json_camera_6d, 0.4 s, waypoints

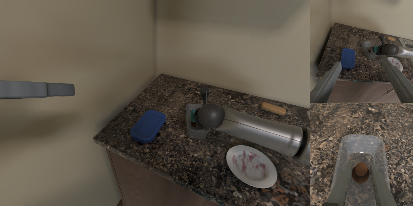R 173 60 644, 10 11 99, 99 10 -11, 34. L -166 -18 248, 56 -6 83, 83 -1 -56, 80. Camera 1395, 0 -79 -61
{"right": {"position": [0.173, 0.060, 0.644], "rotation": [0.113, -0.988, 0.101, 0.989, 0.102, -0.111], "gripper": 0.034}, "left": {"position": [-0.166, -0.018, 0.248], "rotation": [-0.042, -0.998, -0.046, 0.830, -0.009, -0.558], "gripper": 0.080}}

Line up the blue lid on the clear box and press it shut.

{"right": {"position": [0.154, 0.025, 0.605], "rotation": [0.143, -0.982, 0.123, 0.982, 0.125, -0.140], "gripper": 0.034}, "left": {"position": [-0.166, -0.018, 0.248], "rotation": [-0.042, -0.998, -0.046, 0.830, -0.009, -0.558], "gripper": 0.080}}
